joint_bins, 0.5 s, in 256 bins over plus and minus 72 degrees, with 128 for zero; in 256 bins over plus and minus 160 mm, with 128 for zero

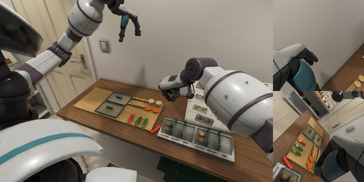R joints 99 56 -74 117 99 -58 -46, 629 -97 251, 32 7 -94, -13 99 3, 0, tips 21 49 153, 25 66 155, 9 55 86. L joints 101 44 -42 106 62 -108 43, 719 240 488, 0 0 -100, -100 0 0, 119, tips 22 14 152, 30 -130 154, 6 -130 154. Torso joints 500. Base. Camera 88 -388 716, 59 57 -57, 66 -75 -6

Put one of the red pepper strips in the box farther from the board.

127 123 121 146 64 120 223 125 128 92 128 125 164 127 128 128 133 128 128 128 128 128 128 128 255 128 128 128 128 128 128 128 128 128 128 128 128 128
